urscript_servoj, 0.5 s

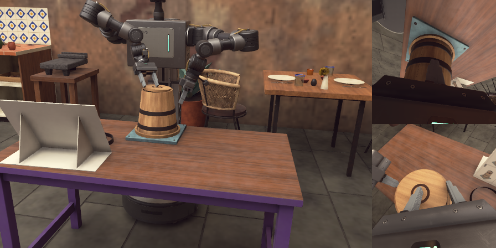R joints 112 2 -113 120 -49 -36 -22, 502 66 1005, 56 44 -70, 68 -73 8, 59. L joints 94 49 -102 123 -60 0 84, 454 213 916, 7 -37 -93, 98 20 0, 0. Torso joints 721. Base. Camera 2126 506 1380, -93 -15 -33, -16 99 2
servoj([1.9499, 0.0403, -1.9743, 2.1011, -0.8573, -0.6342, -0.3820]) # right
rq_move(118) # right
servoj([1.6384, 0.8626, -1.7740, 2.1460, -1.0405, -0.0034, 1.4687]) # left
rq_move(255) # left
set_torso([0.721])
set_base([0.000, 0.000, 0.0000])

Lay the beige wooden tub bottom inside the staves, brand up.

servoj([1.9333, 0.0481, -1.9724, 2.0921, -0.8409, -0.6312, -0.3961]) # right
rq_move(139) # right
servoj([1.6382, 0.8640, -1.7740, 2.1469, -1.0401, -0.0034, 1.4680]) # left
set_base([0.000, 0.000, 0.0005])
